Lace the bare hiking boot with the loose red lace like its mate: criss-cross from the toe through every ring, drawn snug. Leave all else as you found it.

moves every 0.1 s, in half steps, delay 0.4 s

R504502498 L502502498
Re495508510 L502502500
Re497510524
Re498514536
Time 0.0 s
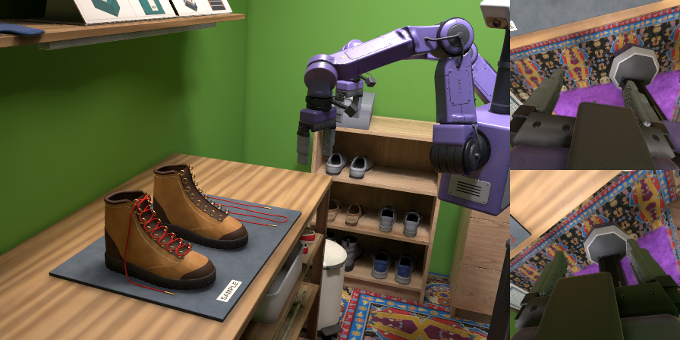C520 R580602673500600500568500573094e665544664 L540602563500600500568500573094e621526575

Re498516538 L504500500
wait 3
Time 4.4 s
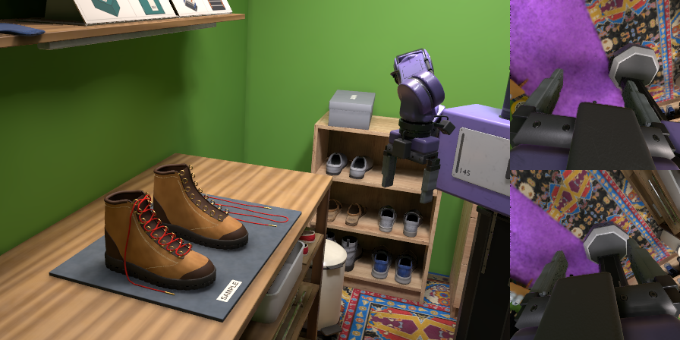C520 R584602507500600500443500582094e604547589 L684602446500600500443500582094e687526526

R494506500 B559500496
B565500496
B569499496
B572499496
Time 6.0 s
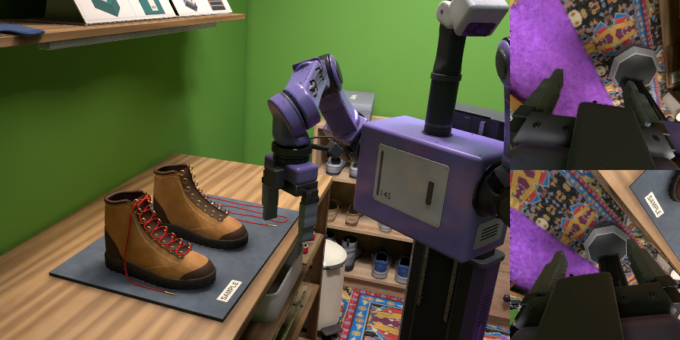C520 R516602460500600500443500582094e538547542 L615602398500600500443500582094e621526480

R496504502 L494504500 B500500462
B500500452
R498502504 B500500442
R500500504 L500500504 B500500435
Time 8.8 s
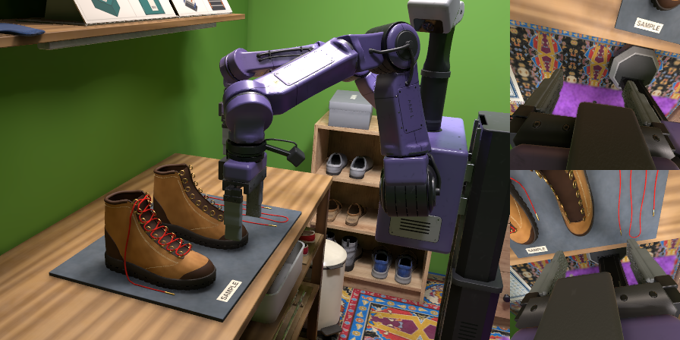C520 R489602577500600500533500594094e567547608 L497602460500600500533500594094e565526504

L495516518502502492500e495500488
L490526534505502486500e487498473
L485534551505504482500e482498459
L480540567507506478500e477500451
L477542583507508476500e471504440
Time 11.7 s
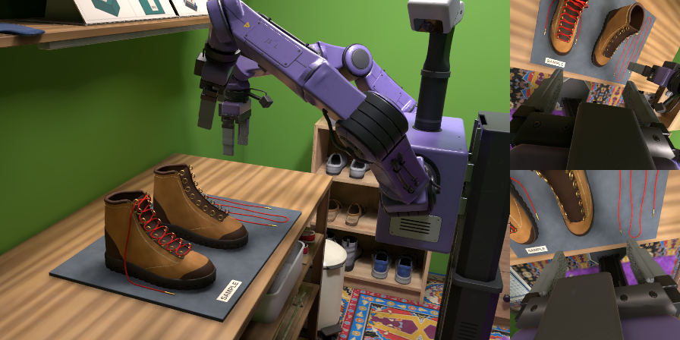C520 R489602577500600500533500594094e567547608 L477562514483590539519464591094e546551447

L502504502
L502506502
hold
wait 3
R500512500e500510500 L502512500e500508502
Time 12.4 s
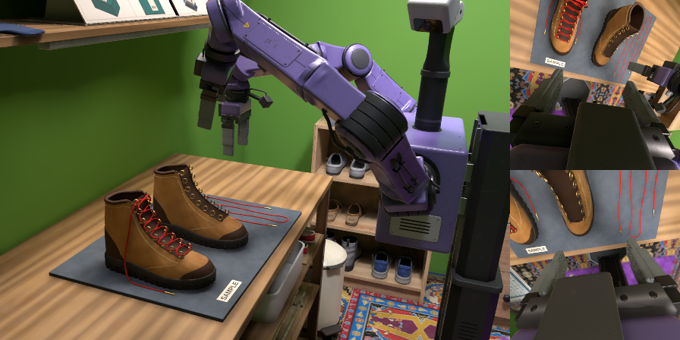C520 R489602577500600500533500594094e567547608 L477562514483590539519464591094e546550447

R500528500e500526500 L502528500e500524502
R500548500e500542500 L500548500e500540502
R500562500e502550500 L498562500e502550500
R500566502e502552500 L498566500e502554500
R502562500e502552500 L500562500e502554500
R502556500e502552500 L502556500e500552502
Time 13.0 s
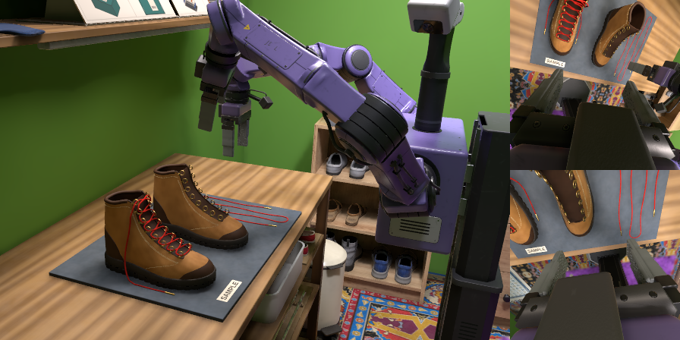C520 R489603577500600500533500594094e567548608 L477564514483590539519464591094e546552446

R502544500e502552498 L502544500e502546508
Re502538498 Le502530508
hold
hold
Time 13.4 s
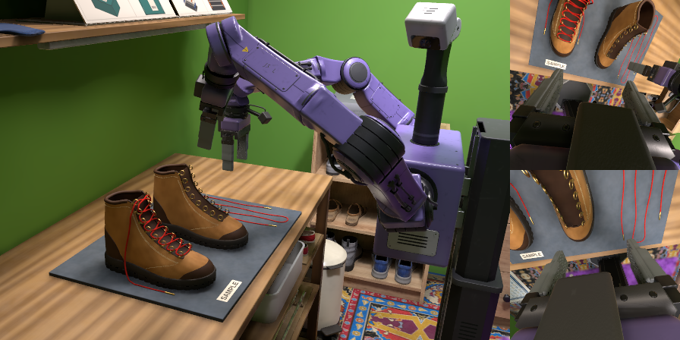C520 R489613577500600500533500594094e567557608 L477574514483591539519464591094e546561446

hold
hold
hold
R506510504500482500460 L497526512507490490460e490510497
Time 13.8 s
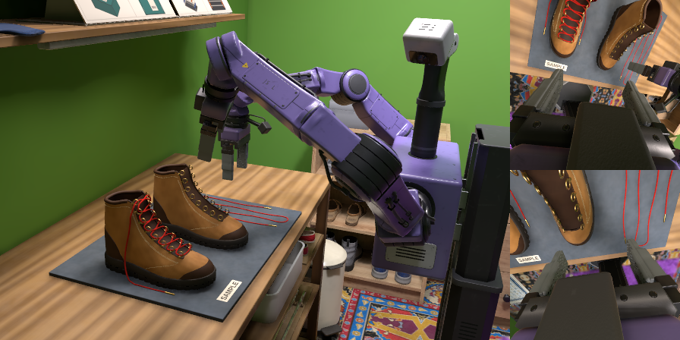C520 R489619577500600500533500594094e567564608 L477579514483590539519464591094e546568447

R512516507500460500460 L497548524513482479460e476524495
R519522511500434500460 L494578538520472463460e461546490
R523526513500418500468 L491594548527464453460e453558489
R527530514500406500500 L489608553531460448460e457560488
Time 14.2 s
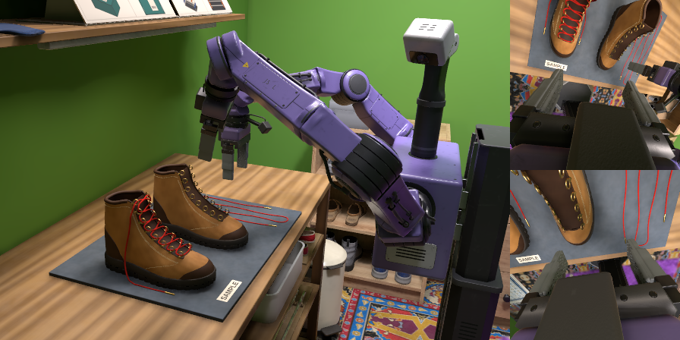C520 R489619577500600500533500594094e567564608 L477579514483590539519464591094e546568447

R529532514500400500500 L491612556531458444460e466552490
R531532514500398500500 L491612558529458442500e470544496
R533532516500398500500 L493614558527460439500e470534506
R531532516500398500500 L491614558524462437472e467524516
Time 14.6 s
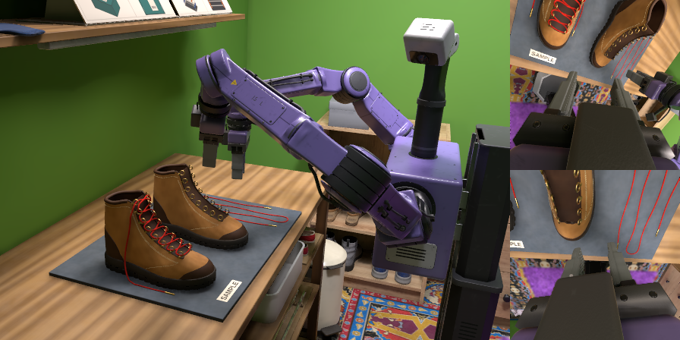C520 R491621579500600500503500600030e568563613 L476589519492588546500454589054e541574445

R531532516500398500500 L489614557522466435500
R529532516500398498500 L491612560520468435500
R531532516500398498500e499528556 L493610562517472439500
R531532516500398498500e499534556 L500602566515478453500
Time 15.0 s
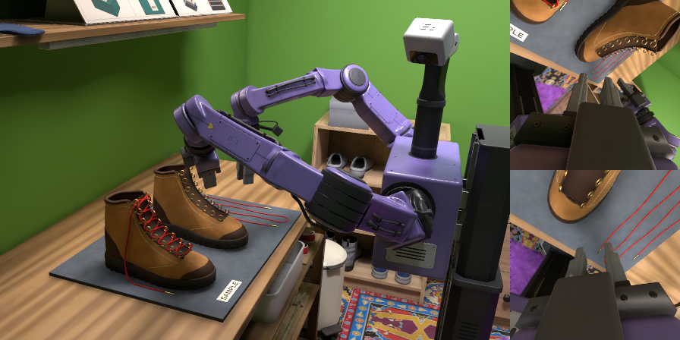C520 R496626581500600500448500585030e569564622 L475607529508579561462446575014e535582444

R531532516500398500500e499536556 L506588568510484466500
R531532516500398500500e501538552 L512568565507490482500
R531532516500398500500e501540550 L515548553
R531532516500398500500e501542548 L512528535
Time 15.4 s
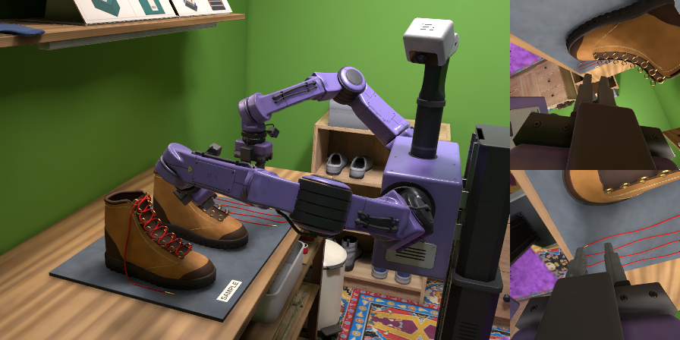C520 R501631583500600500409500542030e569567632 L473626539522566572431458560012e528586449

R529532514500398500500e501544546
R529532514500398500500e502544544
R529532514500400500500e504546542
R529532516500402500500e506542538
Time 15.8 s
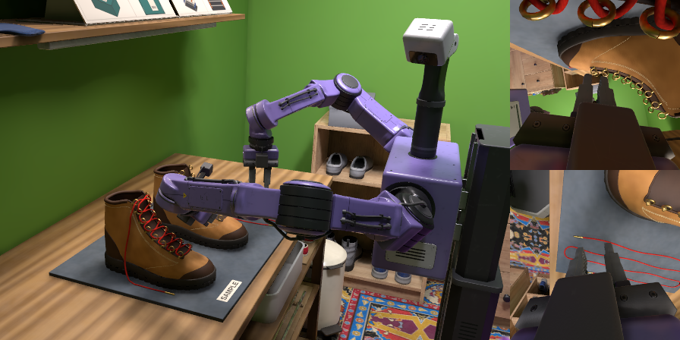C520 R506636586500600500401500484030e569574642 L475638549527559577422467553012e523590454

R529530516500408500500e506544534
R523526511500422500500
R518520507500440500500 L500502500
R510512505500464500500
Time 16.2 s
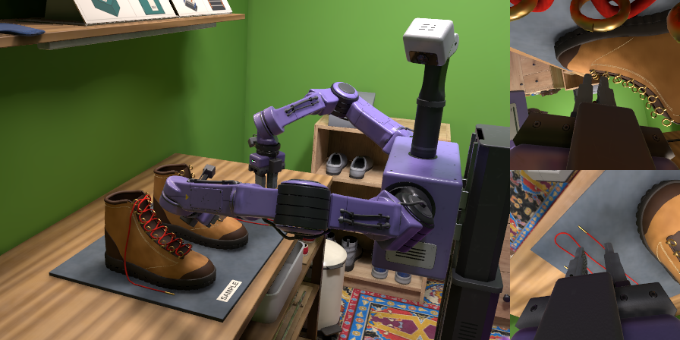C520 R511641588500600500427500432030e569582649 L475640551526558577422467552012e522590455

hold
hold
hold
hold
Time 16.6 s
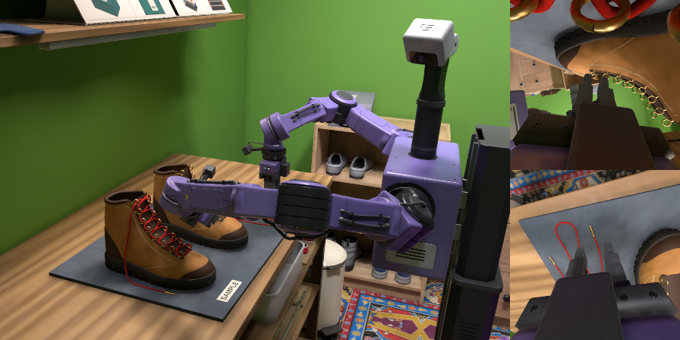C520 R515645591500600500467500406030e570589655 L475640551526558577422467552012e522590455

hold
hold
R502504500
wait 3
R494526504500498500492
R488552505
R479582509e484542501
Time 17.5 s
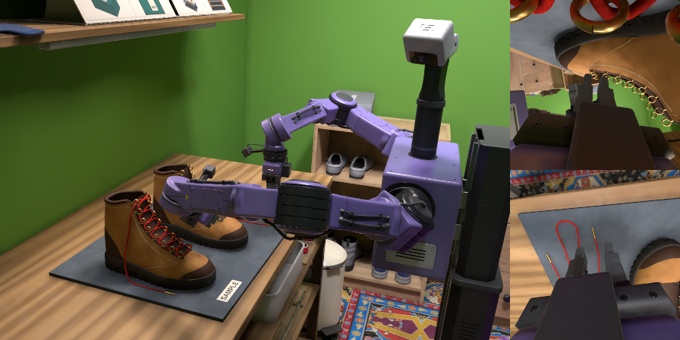C520 R516646591500600500474500403030e570590655 L475640551526558577422467552012e522590455

R477592511502498500500e482550501
R481582509
R490564505
R496538502
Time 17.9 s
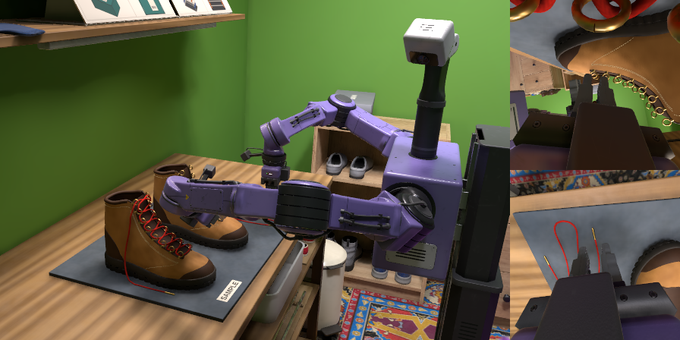C520 R515651591500600500475500403022e569592655 L475640551526558577422467552012e522590455

hold
hold
hold
R500502500500500500478
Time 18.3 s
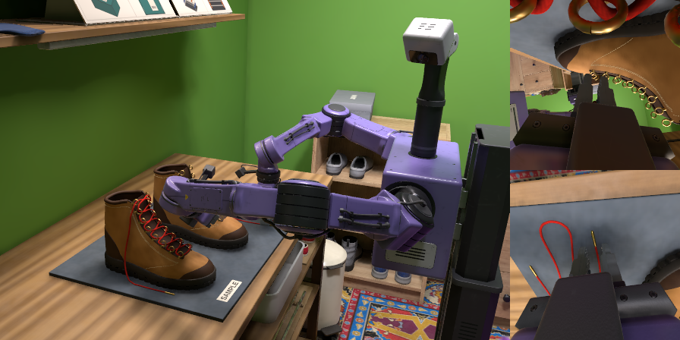C520 R512663593500600501475501403022e567599655 L475640551526558577422467552012e522590455

hold
hold
hold
hold
hold
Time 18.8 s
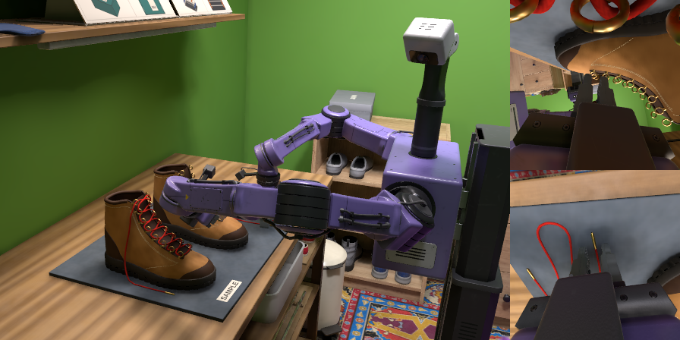C520 R512664593500600501475501403014e566600656 L475640551526558577422467552012e522590455

R500478498
R500454496498508502500
R497430484498530504500
R493424474498558506500e503438478
R490424461500582508500e500426464
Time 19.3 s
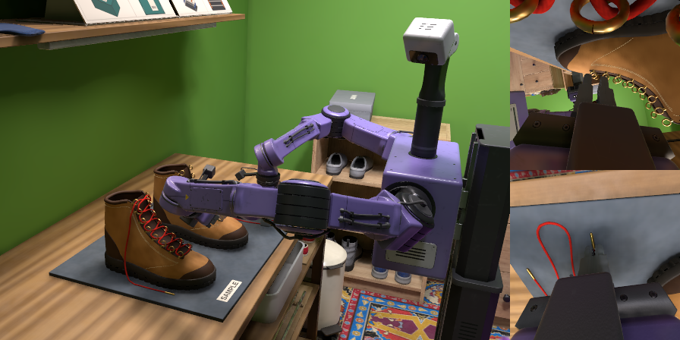C520 R512664593500600501475501403003e566600655 L475640551526558577422467552012e522590455

R488426455500596508500e500422456
R489426451497602510500e503416448
R489428451497604510500e505416442
R481436453499604512500e508418434
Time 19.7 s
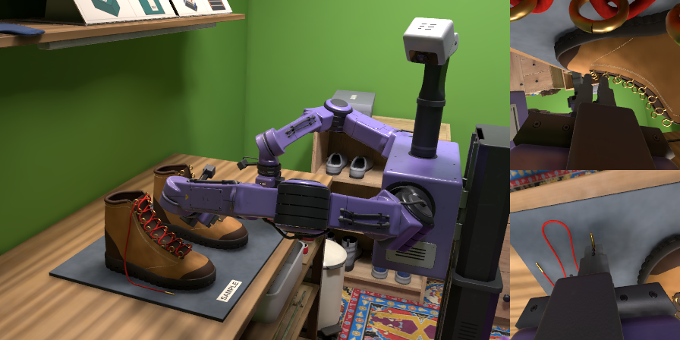C520 R511653590498600500457499410003e567591653 L475640551526558577422467552012e522590455

R472448456501604516500e504424422
R454470461507602520500e497436406
R438492465513600525500e488450389
R428506468517598527500e481466375
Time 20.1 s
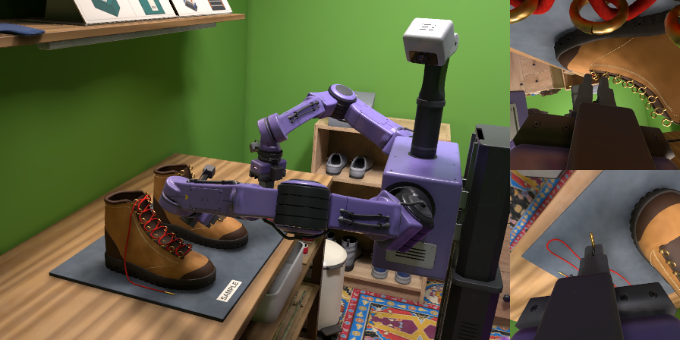C520 R510642583493600501419495442003e567581646 L475640551526558577422467552012e522590455

R426512470518596529500e477482367
R429518474517586527500
R439526479513572523500
R453536485507546516500
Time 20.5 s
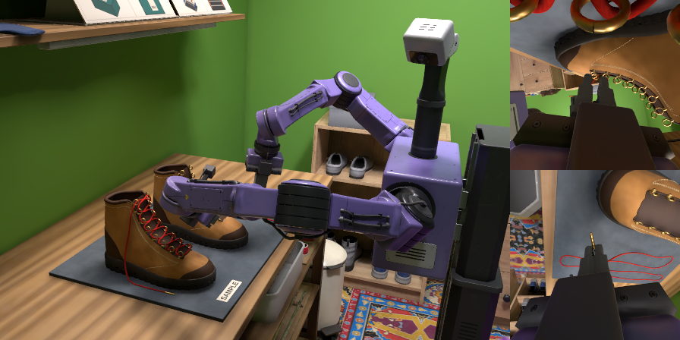C520 R503635576487599511401487497003e567570632 L475640551526558577422467552012e522590455

R466540490
R482530495502508504500
R492518500
R498506500500500500500
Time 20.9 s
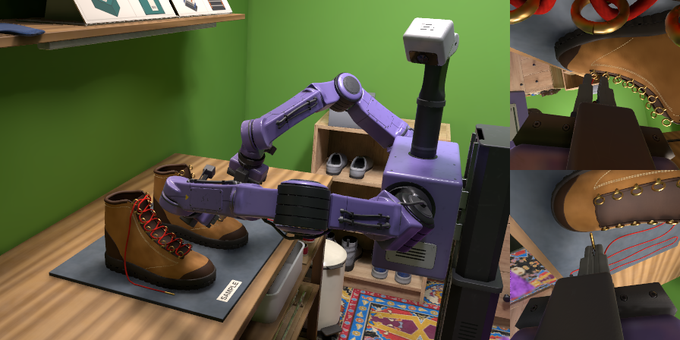C520 R491638571482594528415471544003e563569610 L475640551526558577422467552012e522590455

hold
hold
hold
R500504500502500498500 L502504504
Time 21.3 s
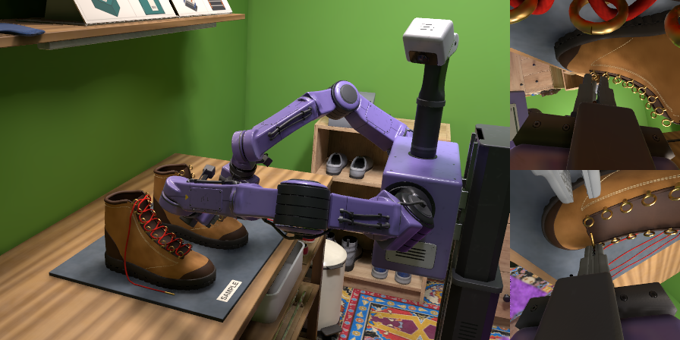C520 R487643570482593532421467552003e560573604 L475640551526558577422467552012e522590455

R498506498504502496500 L504506506
R496508494 L505510510
R494506494 L507512514498498500500
R492506494498500502500 L507516518
R492504492494498504500 L511518523
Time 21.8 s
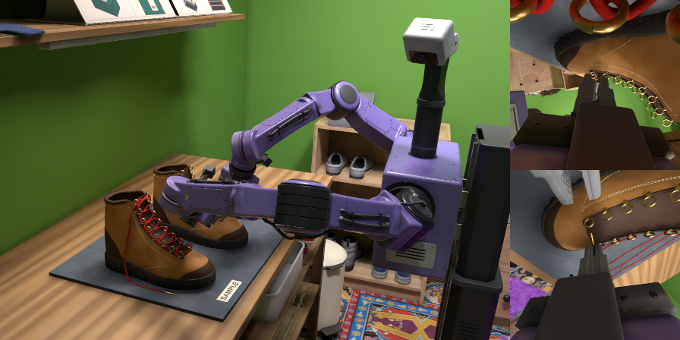C520 R487643570482593532421467552003e560573604 L475640551526558577422467552012e522590455

R491506489490496507500 L511518523
R489506487485494509500 L511518523
R489508485483492511500 L509516521
R491508487481492513500 L507514518498500502500
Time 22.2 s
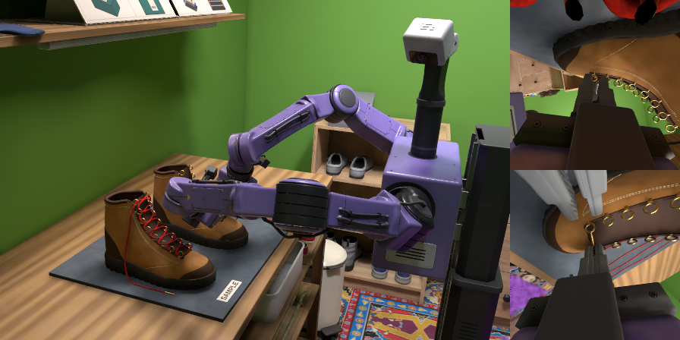C520 R486644569483593533421467552003e559575602 L476642554526559577421467552012e521590456

R493508490483492511500 L503512514
R492506494488494507500e502496528 L501510510
R496502496e499502516 L502508506
hold
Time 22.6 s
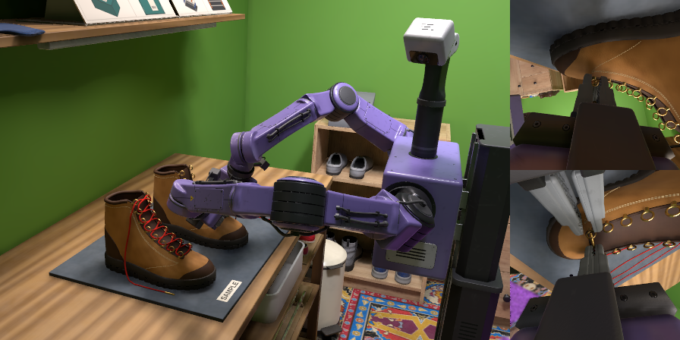C520 R484644567477594525421467552003e559574604 L478644557526559576421467552012e520590457

hold
R500502500
hold
hold
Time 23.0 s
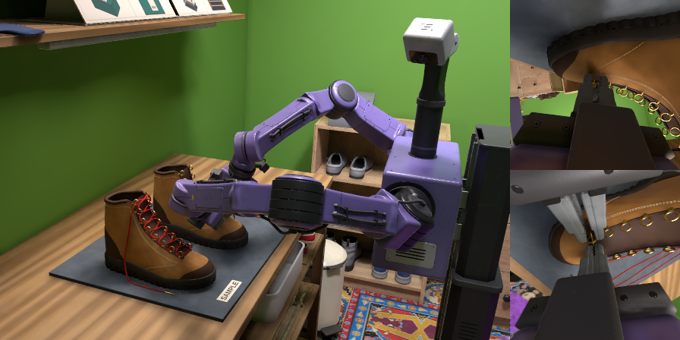C520 R483645566473594518421467552003e560573609 L479646559525560576421467552012e520589459

L500502500500498500488
hold
L502502500
hold
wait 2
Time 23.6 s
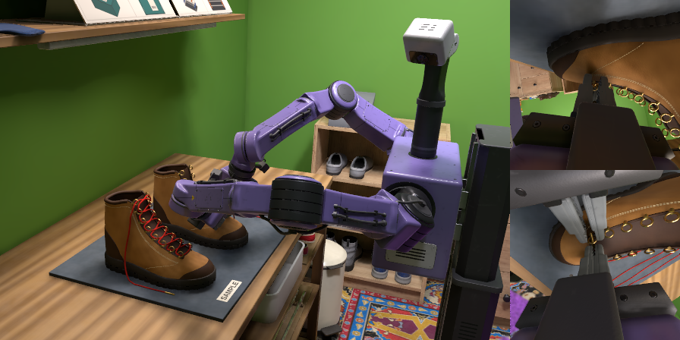C520 R483645565473594518421467552003e559574609 L478646559525560576421467552009e520589459

R500502500498500502510
R500502500498500502509
hold
R500502500500500500500
hold
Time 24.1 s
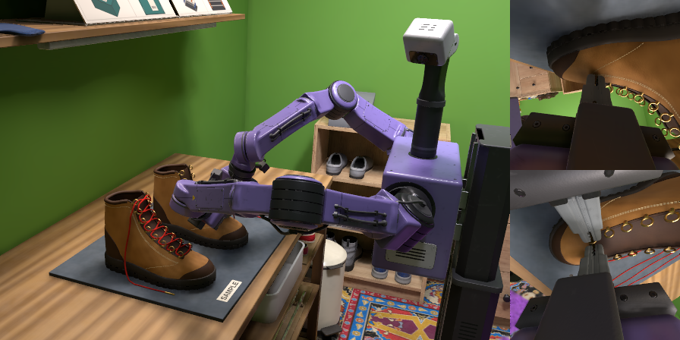C520 R483645565473594518421467551003e559573609 L479646559525560576421467551003e520589459

hold
hold
L498502498
L496502496
L491502487
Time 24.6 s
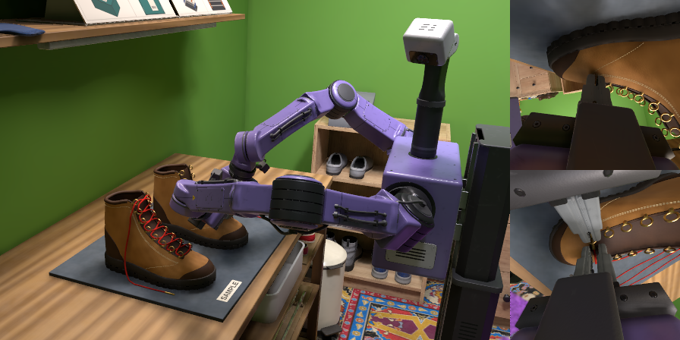C520 R483645565472594518421467552012e560573609 L479646559525560576421467552003e520589459

L487502481
L483502473
R502498500 L482502469
R510480501498502500500 L490502465492492496500
R518458503494508502500 L504504462484482491500
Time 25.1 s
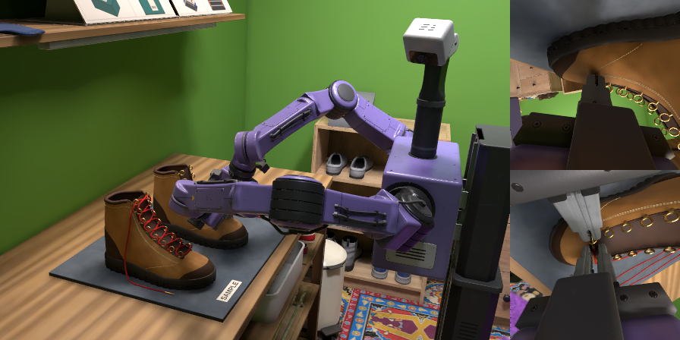C520 R483645565472594518421467552012e560573609 L478646558525560576421467552003e520589458

R525450511479532509500 L522506463473470484500e534466472
R529454524461556514500 L536510462465460480500
R528468532447576519500 L544512464459454476500
R526474537439586521500e564446574 L546514464455450475500
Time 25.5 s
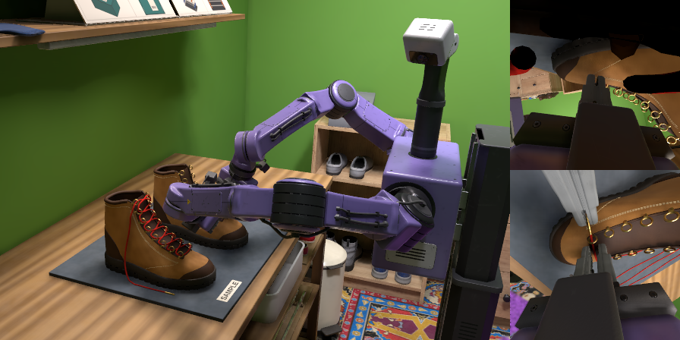C520 R483644565472594518421467552012e560573610 L475646554524560576420468551003e521590457

R524478539435588522500e570448568 L544520458455448479500
R522478539435590522500e577448558 L543528448455446485500
R522478539435588522500e584448541 L541536438456446492500
R522478539437590523500e587446521 L540542428456446496500
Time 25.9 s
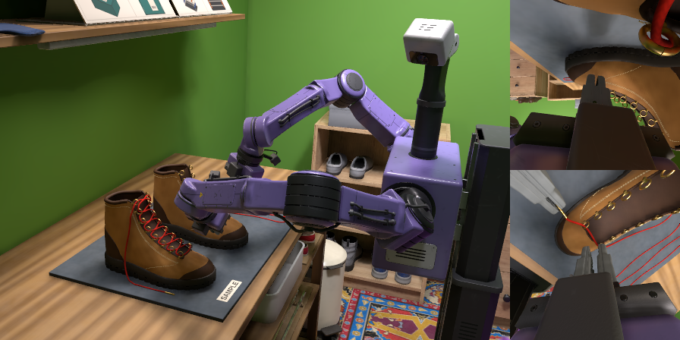C520 R488636568469595508439474575012e567565616 L480647547516571569409485538003e527583452

R520480541435588518500e584450505 L537546418458452500500
R514484539433586510500e570460500 L533548410460460500500
R500500530428576490500 L525544413466474500500
R485516519422564468500 L518536427474488499500
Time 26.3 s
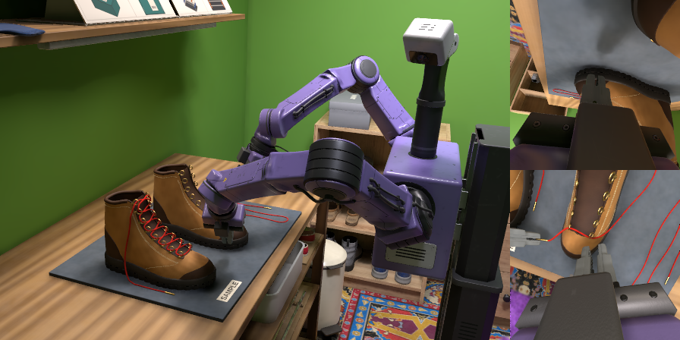C520 R492632575455589491494507600012e582554627 L488651538504587550400501506003e538566456

R473530511414554453500 L509524454484496497500
R467534508413548447500
R467532508413546447500
R470526506413546449500
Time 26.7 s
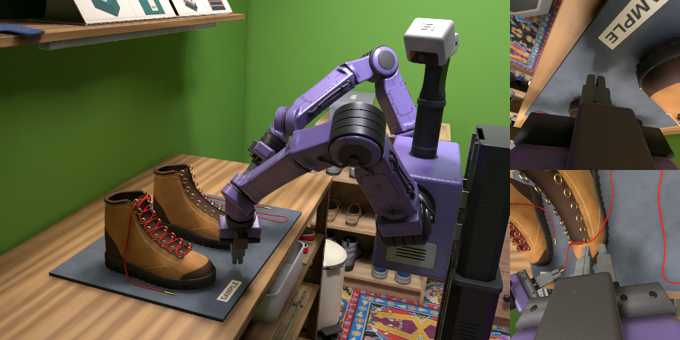C520 R494629581445582484534539585012e590550627 L493658525495595532401500485003e545557461

R470524506415544451500e466606580
R470522506420542454500e472602567 L500502500
R471518508432534460500
R478512507448528471500
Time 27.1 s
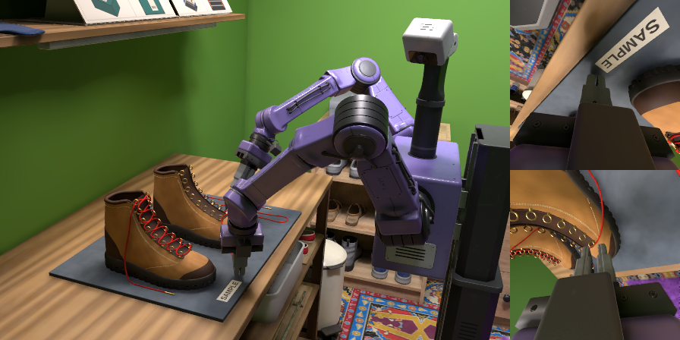C520 R489634582460581458569557544012e581562643 L494661520496597525401500483003e546555463

R488508503469516482500
R494504500
R498502500496502498500
hold
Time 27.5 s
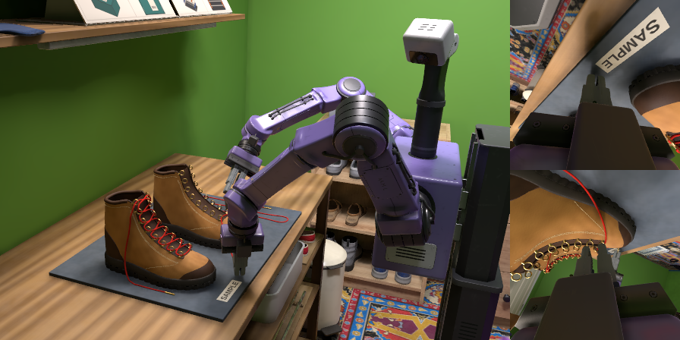C520 R484637584467566432589545500012e576579655 L494661520496597525401500483003e546556463

hold
hold
L496504508492492498527
L491504518482482495500
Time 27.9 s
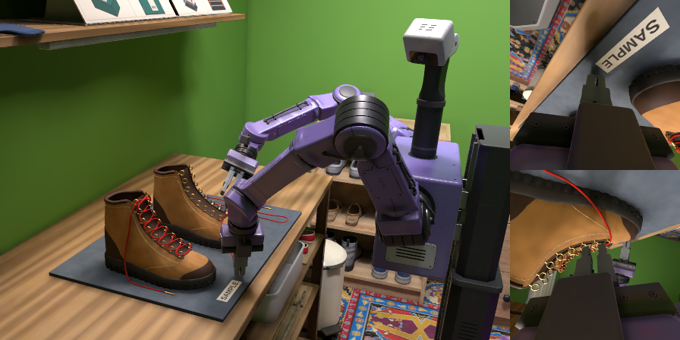C520 R482638584467558426592537488012e575584657 L494661519496597525401500483003e546556463

L484504529470472492500
L484504537466468490500e490468646
L484504537468470492500e496476646
L488504531474476493500e503486626
L493504520e506494578
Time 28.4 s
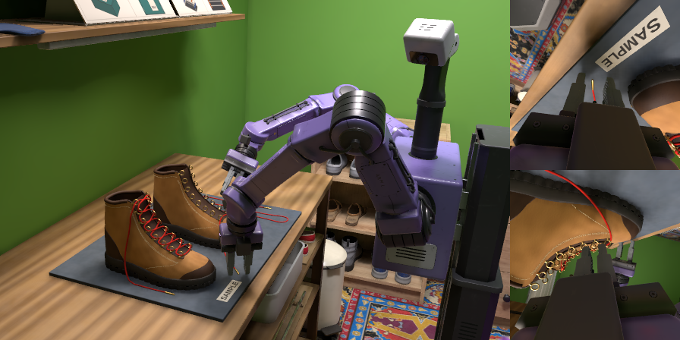C520 R482638584466558426592537487012e575584657 L493661521496598520403501477030e545554467

L497504510492492498500e506498538
L500502502498498500500e506498508
hold
hold
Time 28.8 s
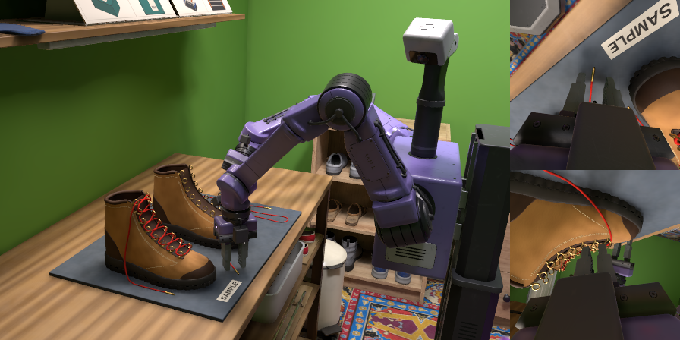C520 R482638584466558426592537487012e575584657 L491661527500600502408500462030e543550491

hold
hold
hold
L498502498
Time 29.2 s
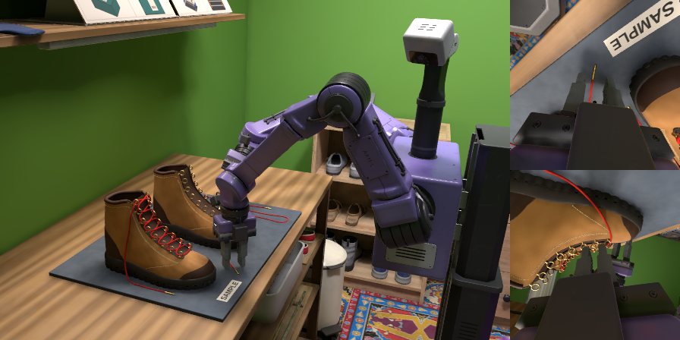C520 R482638584466558426592537487012e575584657 L491661527500600500408500460030e543550496

hold
hold
L500502498
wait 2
L501508510500500500492
L503516518e501502524
L503522520e500502532
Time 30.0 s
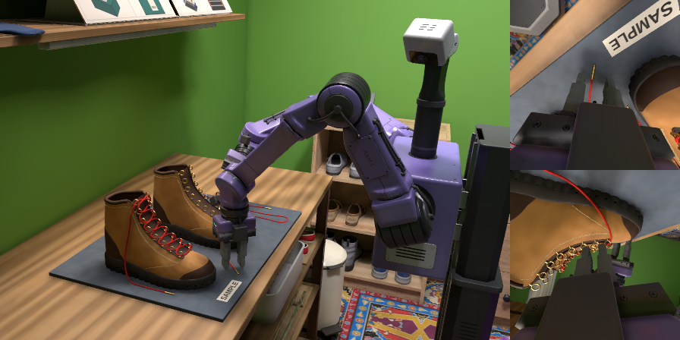C520 R482638584466558426592537487012e575584657 L490661527500600500408500460030e543550496

L501522512e500502528
Le501500516
hold
hold
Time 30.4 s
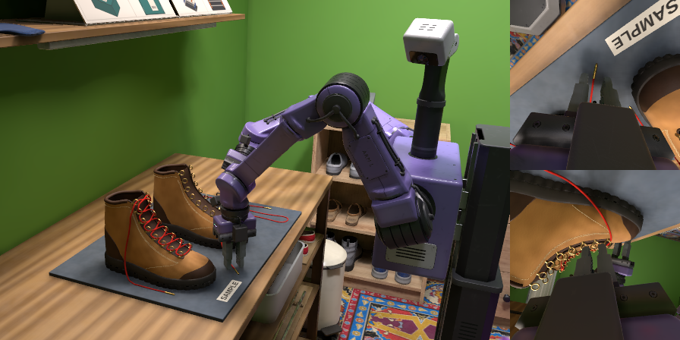C520 R482638584466558426592537487012e575584657 L491662529500600500408500460022e543550497

hold
hold
L500502500500500500478
hold
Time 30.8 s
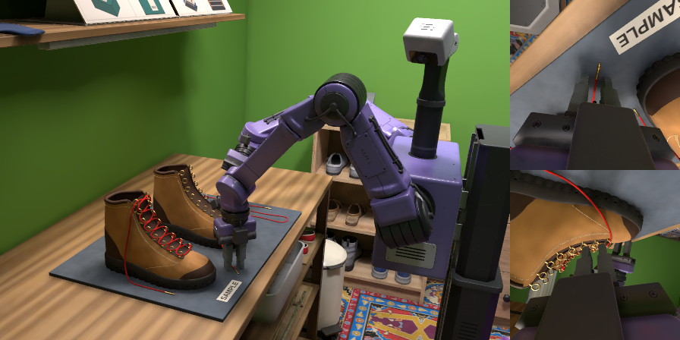C520 R482638584466558426592537487012e575584657 L491664530500600500408500460022e543551501

hold
hold
hold
hold
L500476500e526486505
